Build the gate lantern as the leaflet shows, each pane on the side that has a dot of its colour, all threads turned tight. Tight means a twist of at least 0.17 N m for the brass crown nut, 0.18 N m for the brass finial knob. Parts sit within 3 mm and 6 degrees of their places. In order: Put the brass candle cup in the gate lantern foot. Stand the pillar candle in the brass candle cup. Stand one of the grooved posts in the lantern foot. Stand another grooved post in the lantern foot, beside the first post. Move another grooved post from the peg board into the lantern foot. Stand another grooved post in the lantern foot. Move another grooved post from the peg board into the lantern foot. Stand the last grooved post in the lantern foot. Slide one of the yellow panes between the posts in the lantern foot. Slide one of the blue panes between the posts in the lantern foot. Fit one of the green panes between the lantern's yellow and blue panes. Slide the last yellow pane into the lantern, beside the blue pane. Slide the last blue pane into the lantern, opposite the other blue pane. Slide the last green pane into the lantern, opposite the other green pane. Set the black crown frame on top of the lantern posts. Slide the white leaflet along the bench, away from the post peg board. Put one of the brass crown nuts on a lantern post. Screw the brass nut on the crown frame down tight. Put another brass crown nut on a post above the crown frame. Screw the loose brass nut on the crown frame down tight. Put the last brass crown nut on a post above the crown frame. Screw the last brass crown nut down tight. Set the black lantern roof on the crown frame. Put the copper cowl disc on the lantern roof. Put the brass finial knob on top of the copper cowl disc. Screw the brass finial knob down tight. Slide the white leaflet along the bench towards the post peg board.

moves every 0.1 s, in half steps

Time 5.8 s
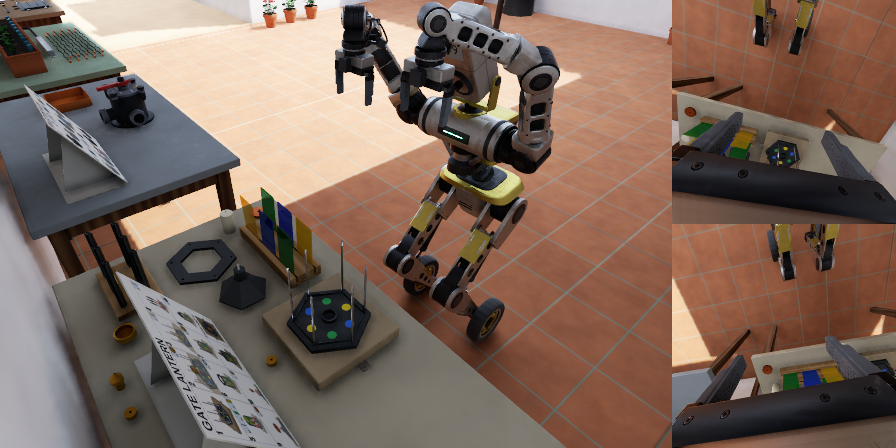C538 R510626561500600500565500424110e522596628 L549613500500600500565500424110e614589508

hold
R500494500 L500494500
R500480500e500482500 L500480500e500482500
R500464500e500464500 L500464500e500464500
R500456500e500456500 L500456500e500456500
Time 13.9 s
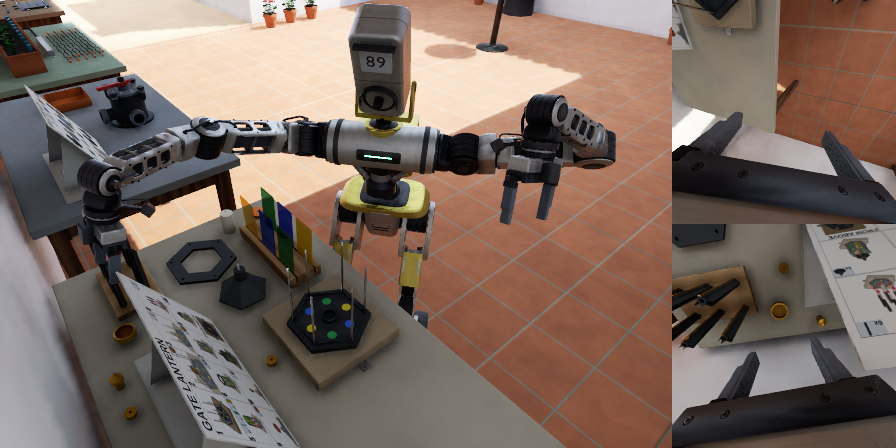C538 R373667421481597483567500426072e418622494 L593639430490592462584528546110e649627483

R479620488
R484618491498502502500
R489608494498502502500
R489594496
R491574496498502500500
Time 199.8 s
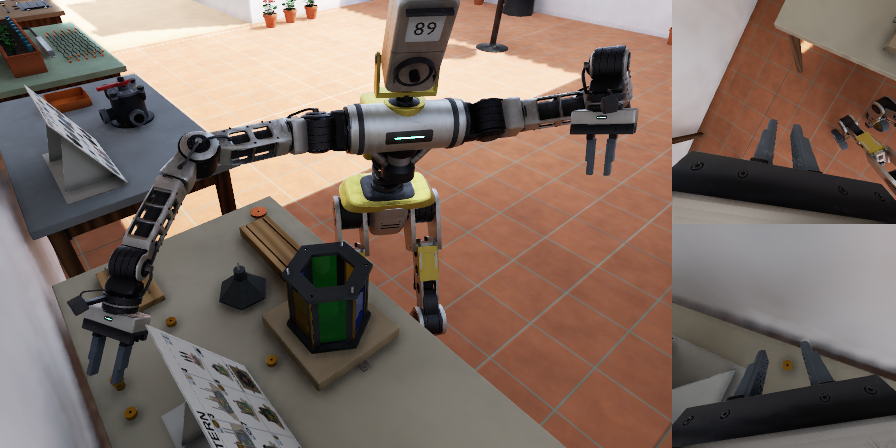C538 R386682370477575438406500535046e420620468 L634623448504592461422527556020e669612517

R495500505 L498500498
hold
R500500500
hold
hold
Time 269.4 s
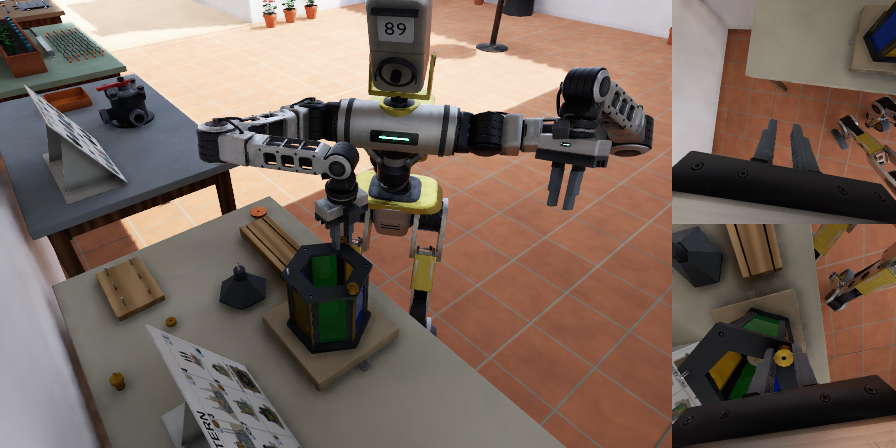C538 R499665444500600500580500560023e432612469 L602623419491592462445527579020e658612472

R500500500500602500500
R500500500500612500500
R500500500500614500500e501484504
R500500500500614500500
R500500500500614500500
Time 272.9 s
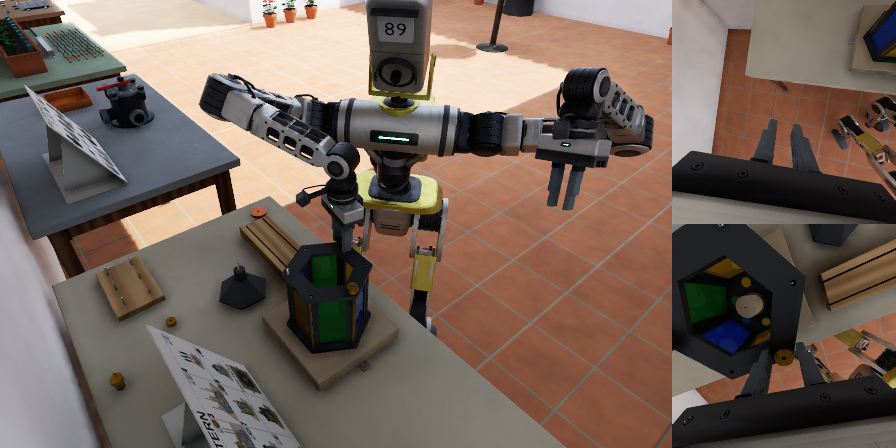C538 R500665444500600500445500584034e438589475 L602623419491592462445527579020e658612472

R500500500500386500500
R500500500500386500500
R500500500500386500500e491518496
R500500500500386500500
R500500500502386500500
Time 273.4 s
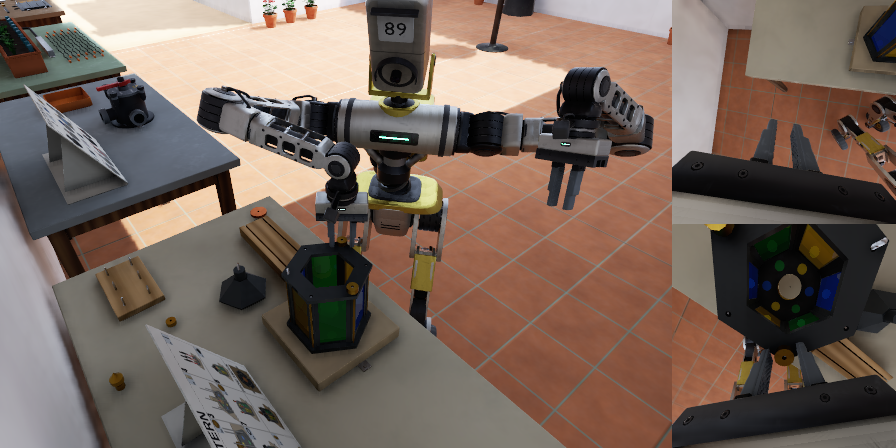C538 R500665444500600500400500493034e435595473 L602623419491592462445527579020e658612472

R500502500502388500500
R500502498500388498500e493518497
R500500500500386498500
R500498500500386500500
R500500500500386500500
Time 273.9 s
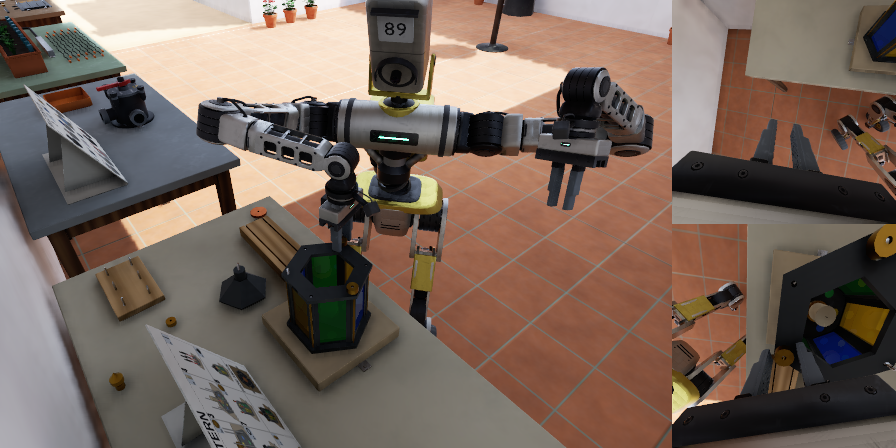C538 R500665444500600500457500410034e434601472 L602623419491592462445527579020e658612472

R500500500500386500500e497514496
R500500500500386500500
R500500500500386500500
R500502500502388500500
R500502500502388500500e497514496
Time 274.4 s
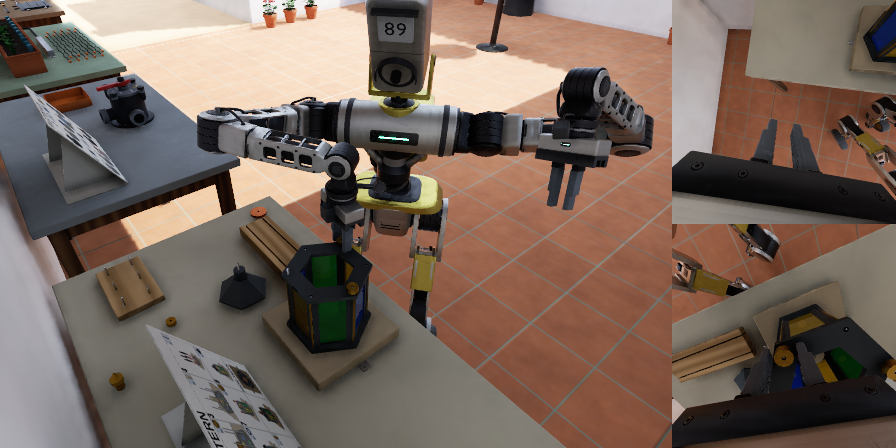C538 R499665444500600500548500412034e433606470 L602623419491592462445527579020e658612472

R500500500500386500500
R500500500500386500500
R500500500500386500500e498512498
R500500500500386500500
R500500500502386500500
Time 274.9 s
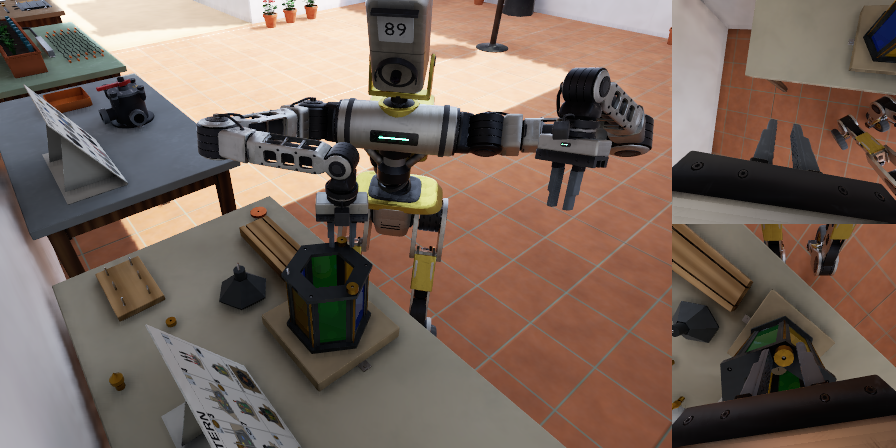C538 R500665444500600500599500510034e432610470 L602623419491592462445527579020e658612472

R500500500502388500500
R500500500500394500500e500508498
R500500500500434500500
R500500500500476500500
hold
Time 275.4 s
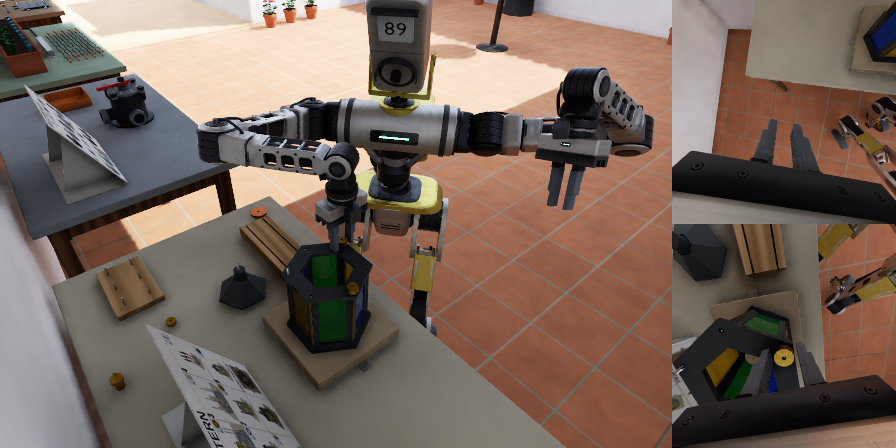C538 R499665444500600500575500566034e432612469 L602623419491592462445527579020e658612472

hold
R500500500500500500466
hold
hold
hold
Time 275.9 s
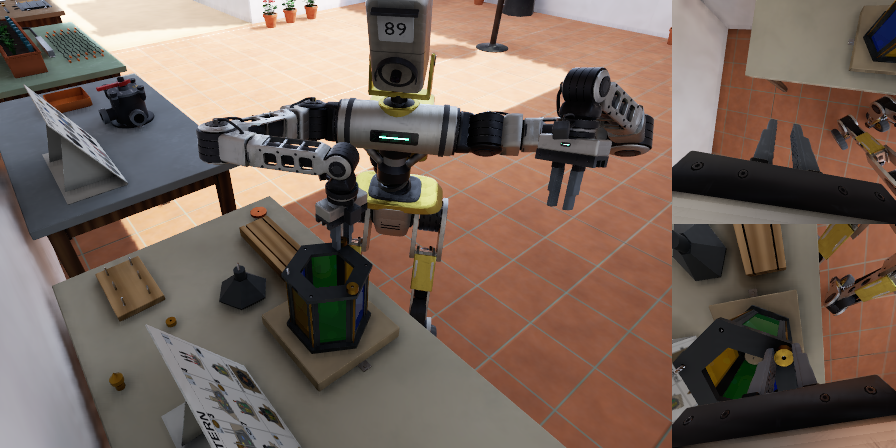C538 R499665444500600500575500566023e432612469 L602623419491592462445527579020e658612472

R500500500500508500500
R500500500500548500500
R500500500500590500500
R500500500500610500500e501484504
R500500500500612500500
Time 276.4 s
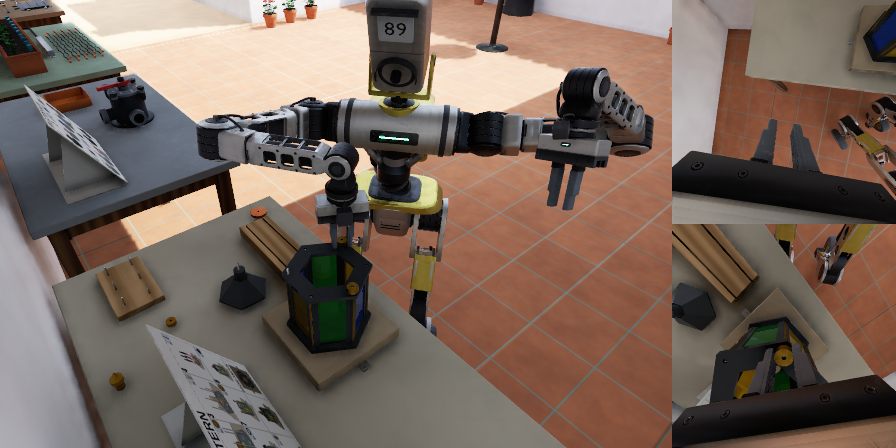C538 R499665444500600500599500516023e432610470 L602623419491592462445527579020e658612472

R500500500500614500500
R500500500500614502500
R500500500500614502500e501480504
R500500500500614502500
R500500500500614502500
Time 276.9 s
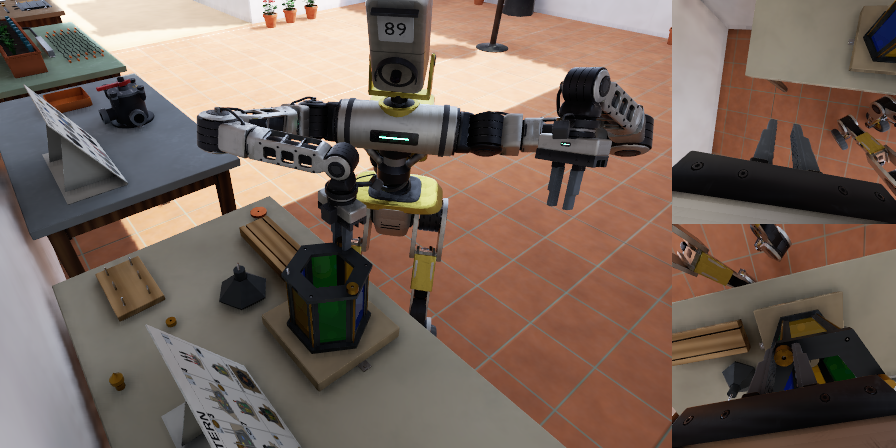C538 R499665444500600500563500422023e433606471 L602623419491592462445527579020e658612472

R500500500500614500500
R500500500500614500500e501480506
R500500500500614500500
R500500500500612502500
R500500500500612502500
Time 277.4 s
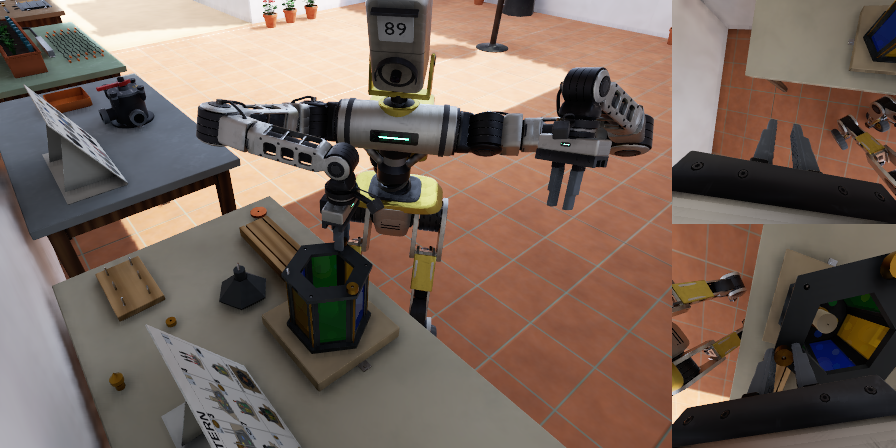C538 R499665444500600501454501411023e433602471 L602623419491592462445527579020e658612472

R500500500498614502500e507476505
R500500500498614500500
R500500500500614500500
R500500500500614500500
R500500500500614502500e509476504
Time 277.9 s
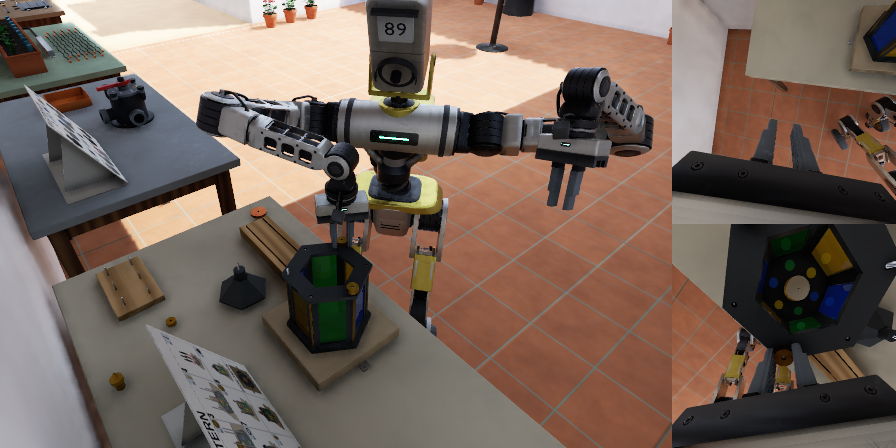C538 R499665444500600500400500497023e435597473 L602623419491592462445527579020e658612472

R500500500500614502500
R500500500500614502500
R500500500500614502500
R500500500500614502500e513472506
R500500500500612502500
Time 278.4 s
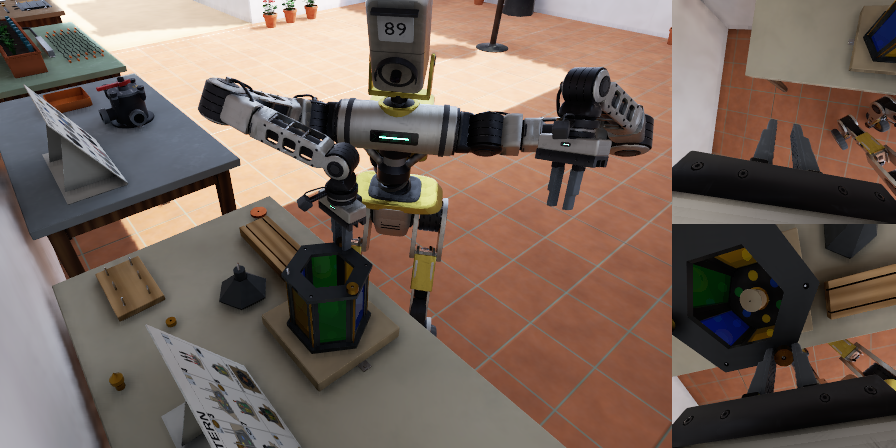C538 R500665444500600500440500580023e437591474 L602623419491592462445527579020e658612472

R500500500500612502500
R500500500500606500500
R500500500500568500500
hold
R500500500500504500500
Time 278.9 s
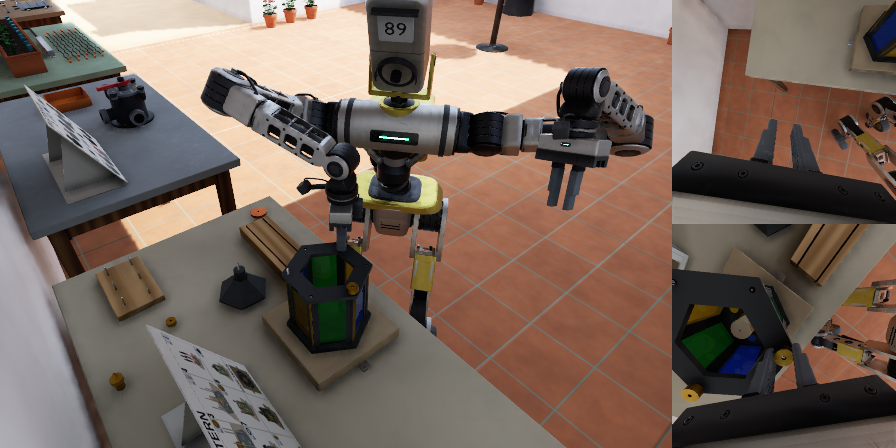C538 R500665444500600500507500600023e439586476 L602623419491592462445527579020e658612472

hold
hold
R500500500500500500511
hold
hold
hold
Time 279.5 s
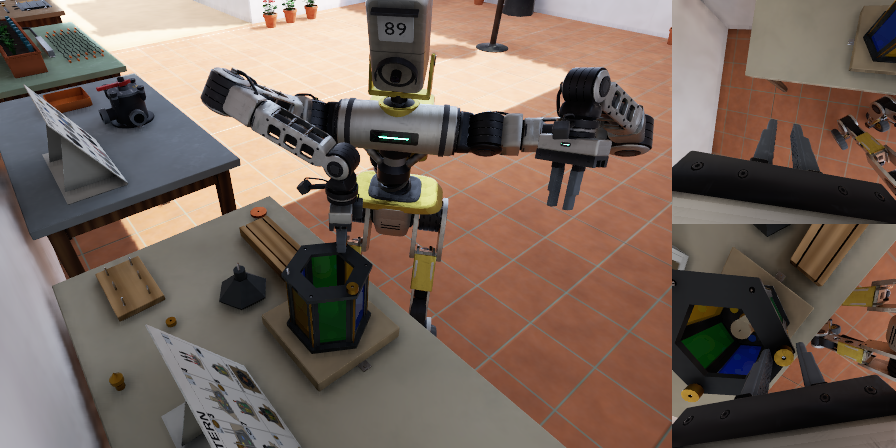C538 R500665444500600500508500600034e439586476 L602623419491592462445527579020e658612472

R500500500500492500500
R500500500500452500500
R500500500500410500500e491516496
R500500500500390500500
R500500500500388500500
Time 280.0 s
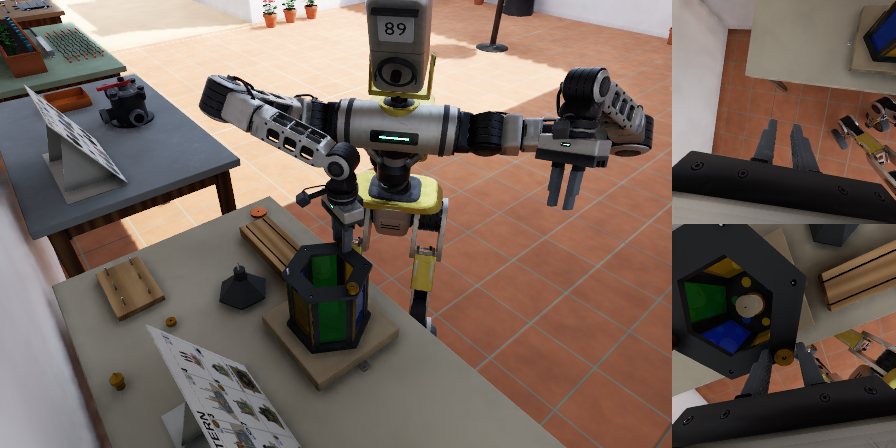C538 R500665444500600500445500583034e438590475 L602623419491592462445527579020e658612472

R500500500500388500500
R500500500500386500500
R500500500502386500500e493518495
R500500500500386500500
R500500500500386500500
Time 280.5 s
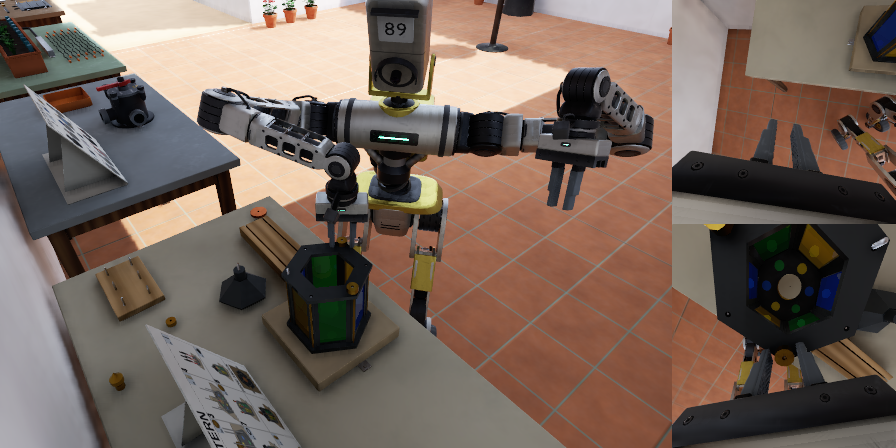C538 R500665444500600500400500504034e435596473 L602623419491592462445527579020e658612472

R500500500500386500500
R500500498500388498500e493518497
R500502500502388500500
R500500500502386500500
R500500500500386500500
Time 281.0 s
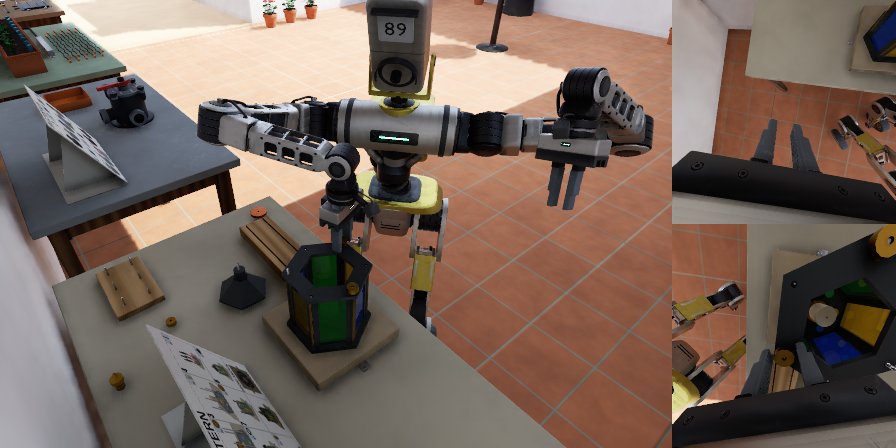C538 R500665444500600501448500415034e434602471 L602623419491592462445527579020e658612472

R498500500500386498500e496514499
R500500500500386500500
R500500500500386500500
R500500500500386500500
R500500500502388500500e497514496
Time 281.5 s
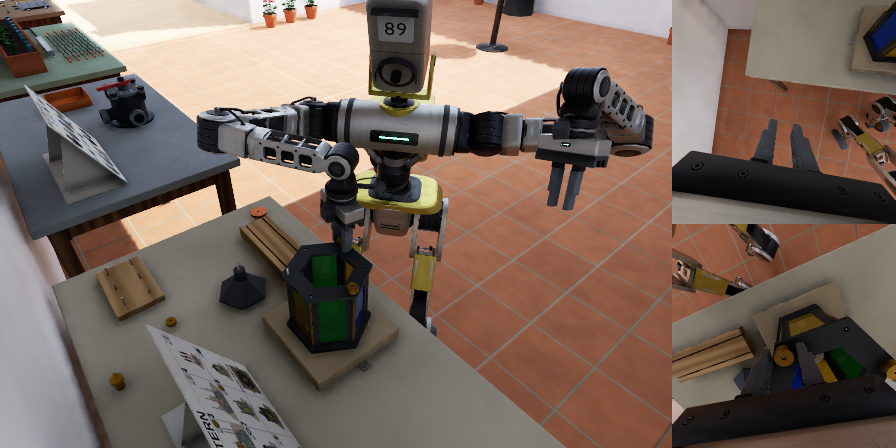C538 R499665444500600500558500418034e433606471 L602623419491592462445527579020e658612472

R500500500502388500500
R500502500500386500500
R500500500500386500500e498512498
R500500500500386500500
R502500500500386500500
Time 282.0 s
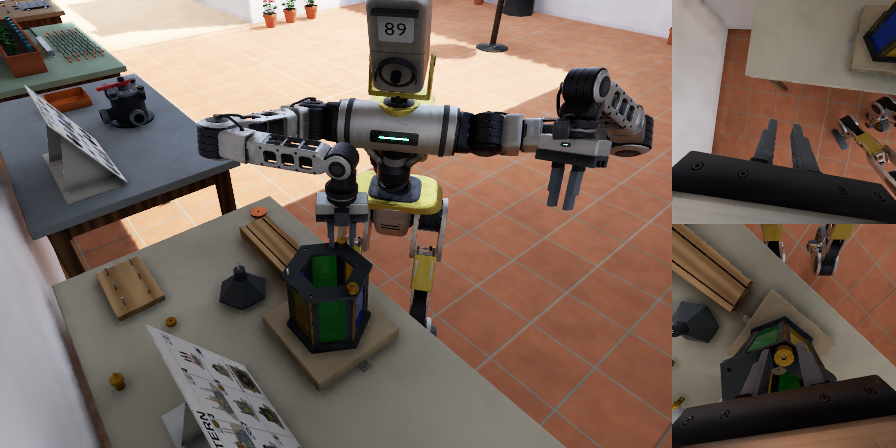C538 R500665444500600500600500510034e432610470 L602623419491592462445527579020e658612472

R500500500502386500500e498510498
R500500500502394500500
R500500500500434500500
R500500500500476500500
hold
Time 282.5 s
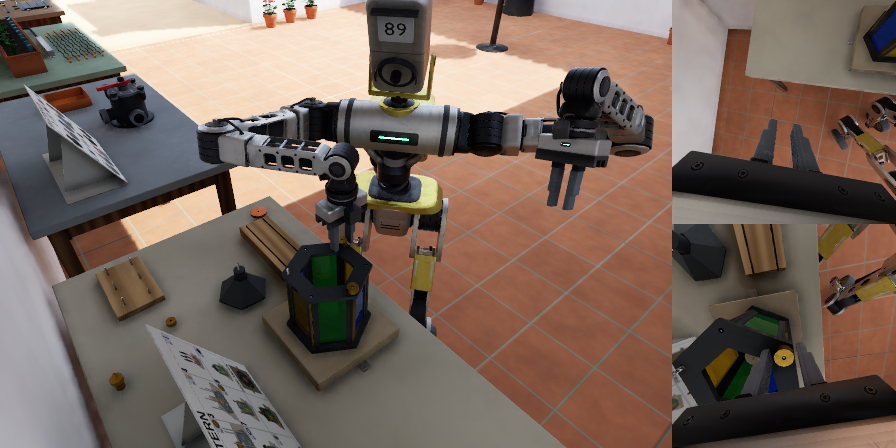C538 R499665444500600501575500566034e432612469 L602623419491592462445527579020e658612472

hold
R500502500500500500466
hold
R500500500
hold
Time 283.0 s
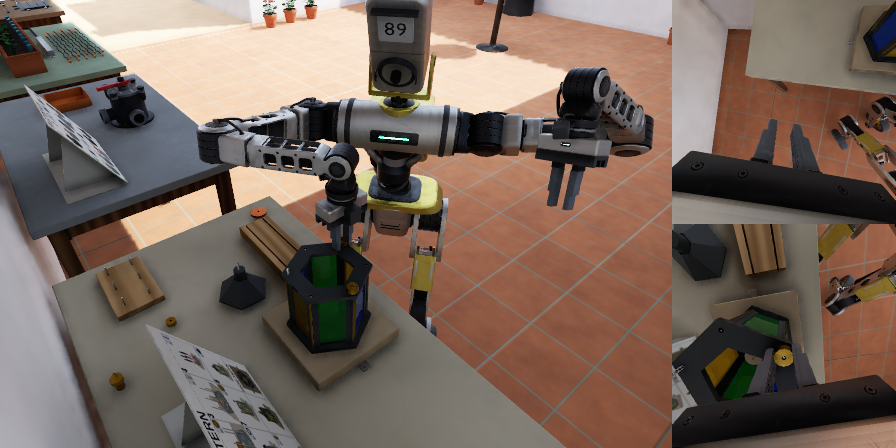C538 R500665444500600501575500566023e432612469 L602623419491592462445527579020e658612472

R500500500500508500500
R500500500500546500500
R500500500500588500500
R500500500498606500500e501484504
R500500500498610500500
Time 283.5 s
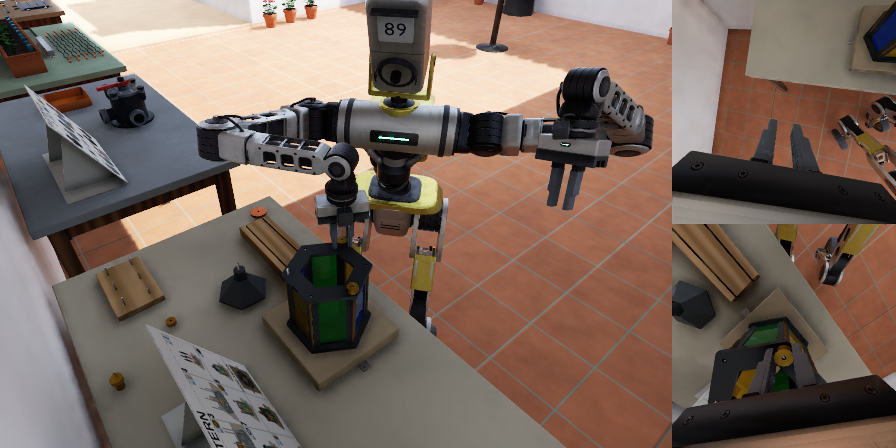C538 R499665444500600500600500508023e432611470 L602623419491592462445527579020e658612472

R500500500500610500500
R500500500500610500500e504484501
R500500500500610500500
R500500500500610500500
R500500500500610500500e503484504
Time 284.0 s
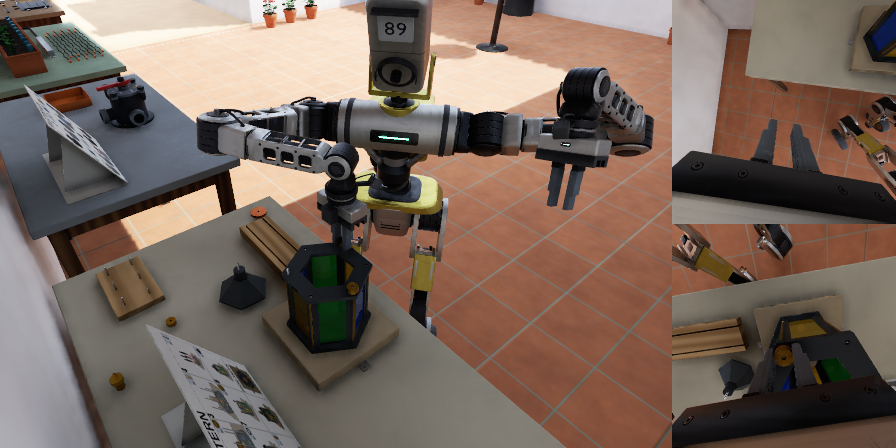C538 R499665444500600500559500419023e432607470 L602623419491592462445527579020e658612472

R500500500500610500500
R500500500500610500500
R500500500500610500500
R500500500500610502500e507478503
R500500500500610502500
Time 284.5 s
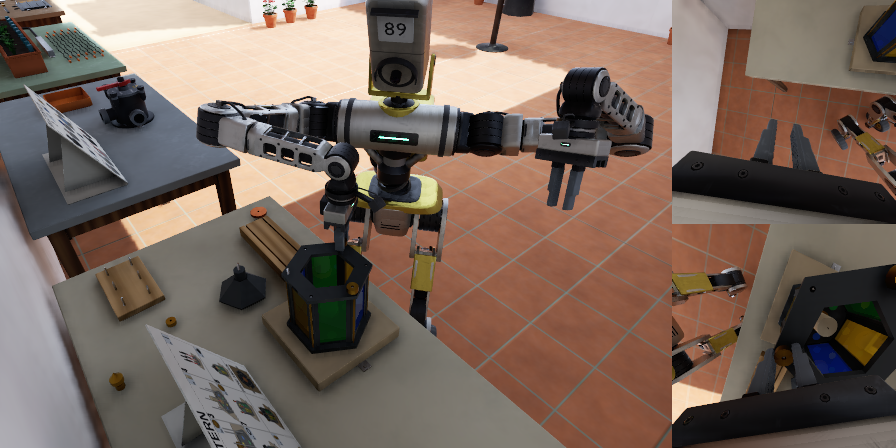C538 R499665444500600500471500404023e433603471 L602623419491592462445527579020e658612472

R500500500500612500500
R500500500500612500500
R500500500500610500500e507478505
R500500500500610500500
R500500500500610500500
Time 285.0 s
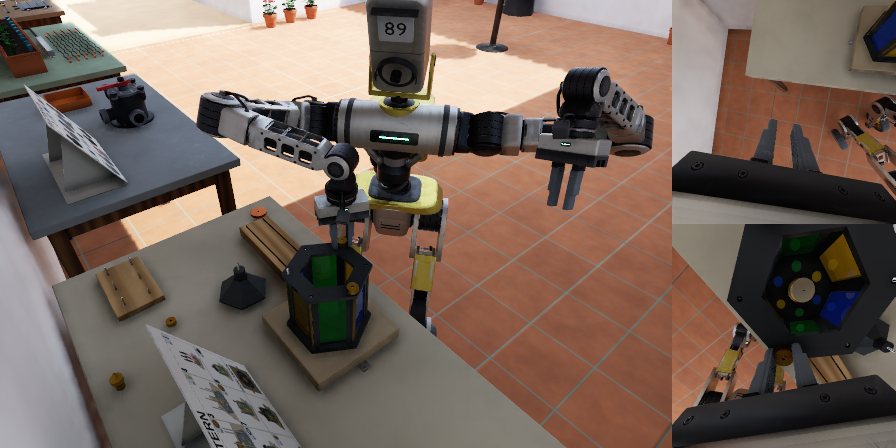C538 R499665444500600501403500475023e435598473 L602623419491592462445527579020e658612472

R500500500500610502500
R500500500500612502500
R500500500500612502500e511474506
R500500500500612502500
R500500500500604502500
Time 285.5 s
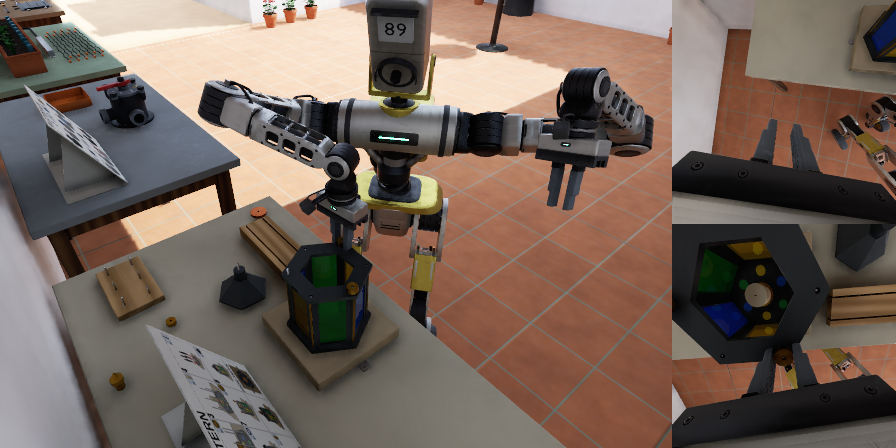C538 R500665444500600500428500569024e437592474 L602623419491592462445527579020e658612472

R500500498500568500500
hold
R500500500500506500500
hold
hold
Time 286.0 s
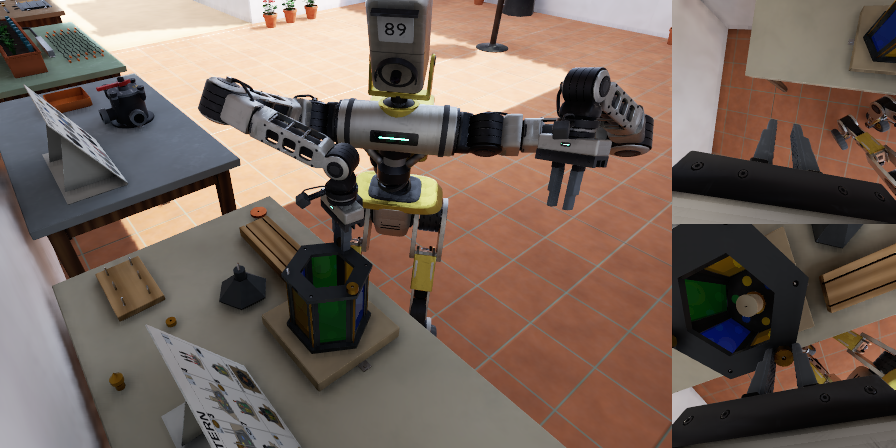C538 R499665444500600500452500588024e437591474 L602623419491592462445527579020e658612472

R500500500500500500512
hold
hold
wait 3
R500476500500500500510
R496454499
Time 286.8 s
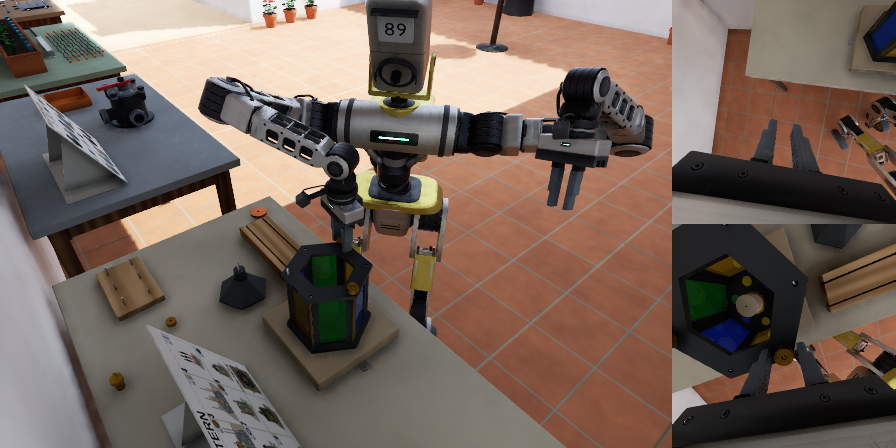C538 R499664444500600500452500588040e437590475 L602623419491592462445527579020e658612472

R473452497500502500500
R446466494500504500500
R412488488500508500500
R385508485500510500500e440524558
R375518485500510502500
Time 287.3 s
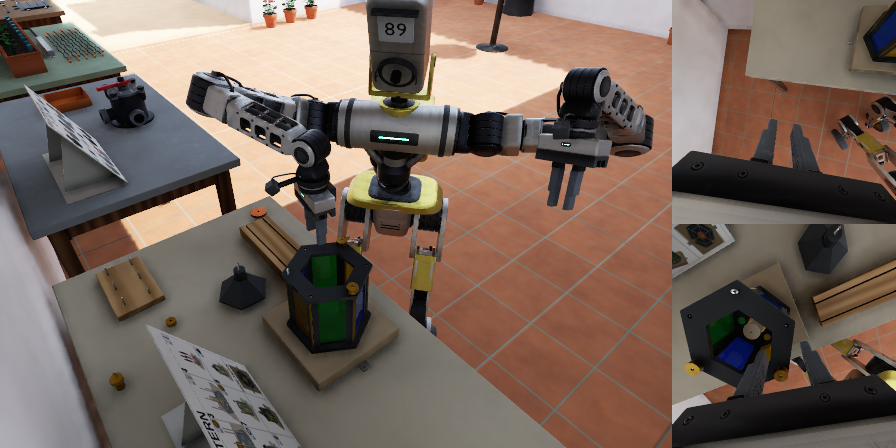C538 R482657441500600500456500590046e426592486 L602623419491592462445527579020e658612472

R375522485500510502500
R379536486500512500500
R383548485500512500500
R388560486500510502500
R390566486500508502500
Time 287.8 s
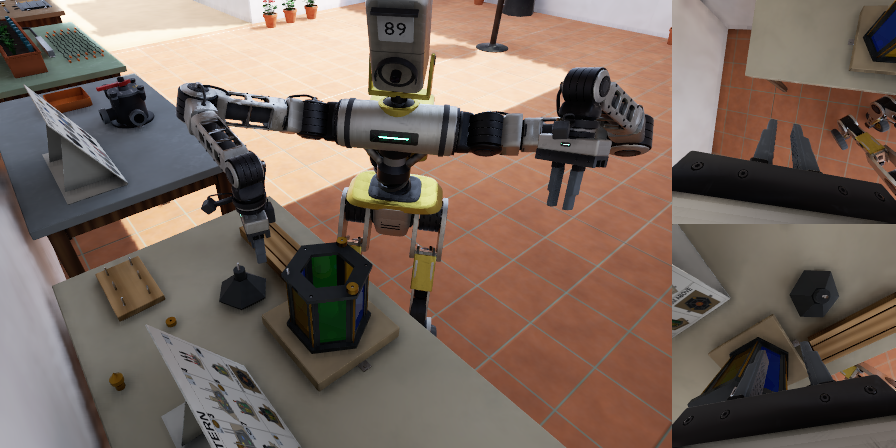C538 R449668437500600500466500594046e414604499 L602623419491592462445527579020e658612472

R392570486500508502500
R394570485498510502500
R394570485498510500500
R392568486498510500500
R392568486500510502500
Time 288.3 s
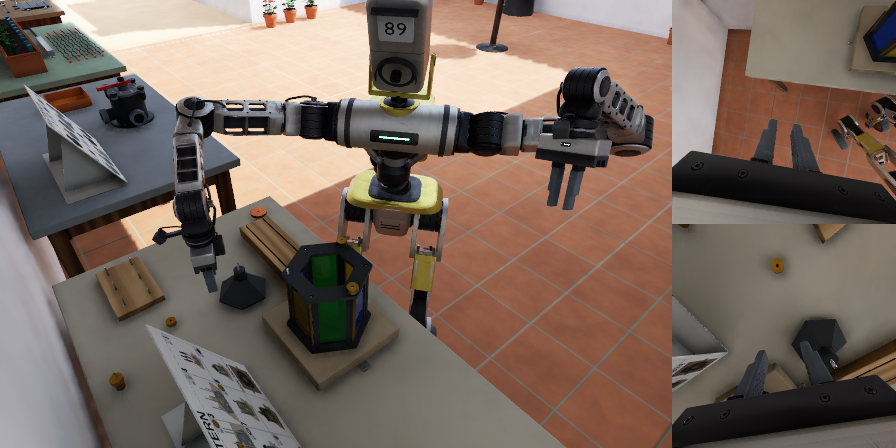C538 R420686434501600500474500597046e411614503 L602623419491592462445527579020e658612472

R395568485500508502500
R404562485498508500500
R414556487498508500500
R433544488498506502500
R451530489498504502500
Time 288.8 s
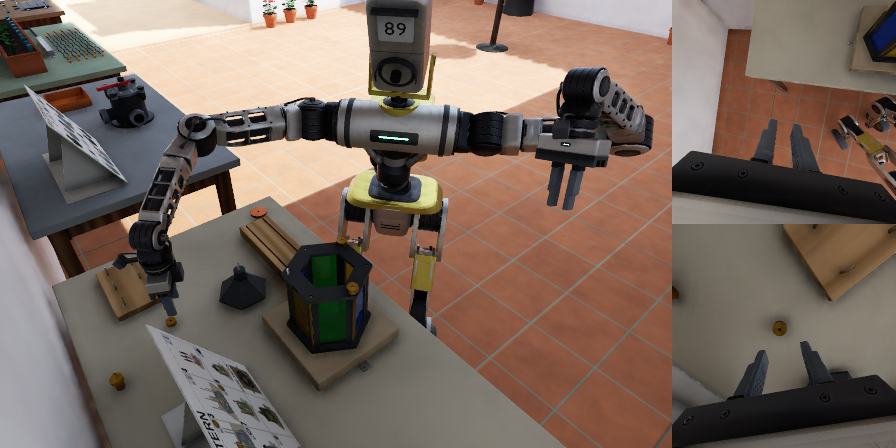C538 R397701431500600501481499598046e412622496 L602623419491592462445527579020e658612472

R476514492
R493504497
hold
hold
hold
R502518498
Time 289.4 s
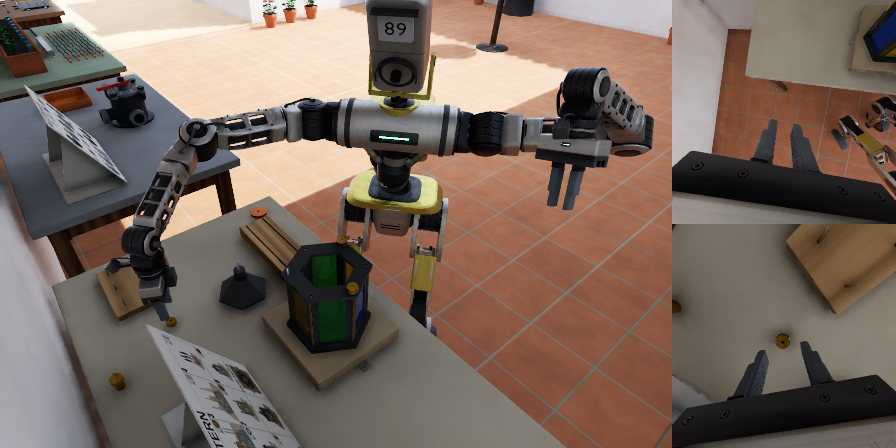C538 R392704430500600500482500598046e413623494 L602623419491592462445527579020e658612472

R502534498
R502546498
R502548498
R502540498
R502528498
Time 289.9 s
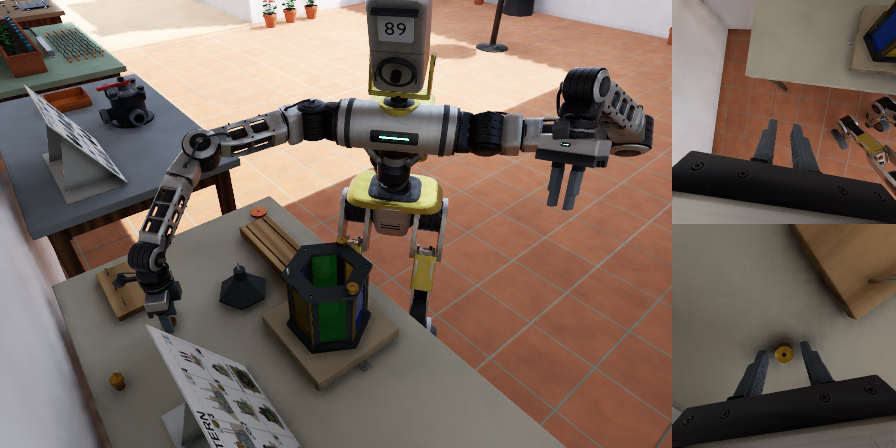C538 R393716429500600500482500598046e415629491 L602623419491592462445527579020e658612472

R502516500
hold
hold
hold
R498500500500502498460
R500500500500502498460
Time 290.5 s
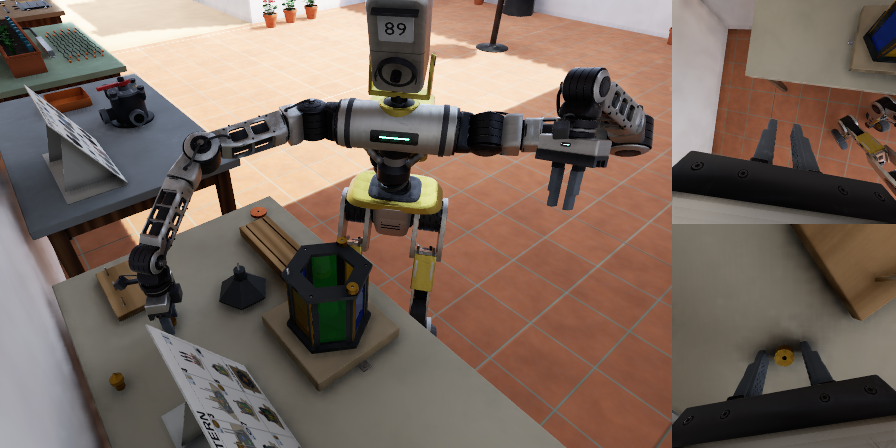C538 R393717430500600500483500599032e415630490 L602623419491592462445527579020e658612472

R500500500500500500460
R502500500500500500477
R500500500500500500500
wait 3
R500476500500498500500
R504452499500494500500
